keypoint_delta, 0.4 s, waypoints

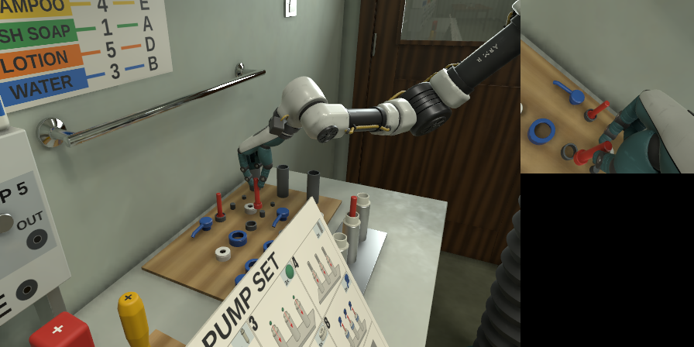R -19 376 750, 0 100 0, -92 0 40, 1, tips 15 35 125, 16 57 126, 6 45 63, -10 43 56, -22 42 51. Base. Camera 515, -1 43 90, 100 3 0

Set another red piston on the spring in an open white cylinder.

R600460481496500500504500496t501510497i501490497m500500500r500500500l501499501 B500500500
